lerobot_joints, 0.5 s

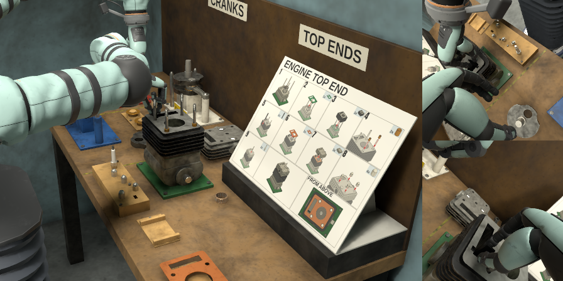R joints 99 4 -78 69 79 -102 124, 524 163 958, 8 0 -100, 100 -6 8, 1, tips 12 29 104, 14 47 106, 5 38 53. L joints 100 72 -88 85 -94 97 91, 517 305 1032, -2 44 -90, 2 90 44, 48, tips 13 -9 105, 20 -70 105, 5 -70 105. Torso joints 239. Base. Camera 71 -991 1477, 42 79 -44, 89 -46 2
{"right_j1.pos": 99.0, "right_j2.pos": 3.9, "right_j3.pos": -77.8, "right_j4.pos": 69.1, "right_j5.pos": 78.7, "right_j6.pos": -101.6, "right_j7.pos": 123.6, "right_grip.pos": 1, "right_thumb_x.pos": 12.4, "right_thumb_y.pos": 29.0, "right_thumb_z.pos": 104.4, "right_index_x.pos": 13.6, "right_index_y.pos": 46.8, "right_index_z.pos": 106.0, "right_middle_x.pos": 5.3, "right_middle_y.pos": 38.0, "right_middle_z.pos": 52.6, "left_j1.pos": 100.3, "left_j2.pos": 72.4, "left_j3.pos": -88.0, "left_j4.pos": 85.5, "left_j5.pos": -93.8, "left_j6.pos": 97.1, "left_j7.pos": 91.3, "left_grip.pos": 59, "left_thumb_x.pos": 12.6, "left_thumb_y.pos": -9.2, "left_thumb_z.pos": 104.7, "left_index_x.pos": 20.0, "left_index_y.pos": -69.6, "left_index_z.pos": 105.5, "left_middle_x.pos": 5.3, "left_middle_y.pos": -69.8, "left_middle_z.pos": 105.2, "t1.pos": 239.1, "forward.pos": 0.0, "left.pos": 0.0, "turn_left.pos": 0.0}

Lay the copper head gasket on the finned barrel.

{"right_j1.pos": 99.0, "right_j2.pos": 3.9, "right_j3.pos": -77.8, "right_j4.pos": 69.1, "right_j5.pos": 78.8, "right_j6.pos": -101.6, "right_j7.pos": 123.6, "right_grip.pos": 14, "right_thumb_x.pos": 12.3, "right_thumb_y.pos": 22.4, "right_thumb_z.pos": 104.4, "right_index_x.pos": 12.5, "right_index_y.pos": 55.8, "right_index_z.pos": 105.0, "right_middle_x.pos": 5.3, "right_middle_y.pos": 36.5, "right_middle_z.pos": 59.1, "left_j1.pos": 100.3, "left_j2.pos": 72.4, "left_j3.pos": -88.0, "left_j4.pos": 85.5, "left_j5.pos": -93.8, "left_j6.pos": 97.1, "left_j7.pos": 91.3, "left_grip.pos": 60, "left_thumb_x.pos": 12.3, "left_thumb_y.pos": -8.8, "left_thumb_z.pos": 105.0, "left_index_x.pos": 20.0, "left_index_y.pos": -69.4, "left_index_z.pos": 105.5, "left_middle_x.pos": 5.5, "left_middle_y.pos": -69.5, "left_middle_z.pos": 105.2, "t1.pos": 239.1, "forward.pos": 0.0, "left.pos": -0.2, "turn_left.pos": 0.0}
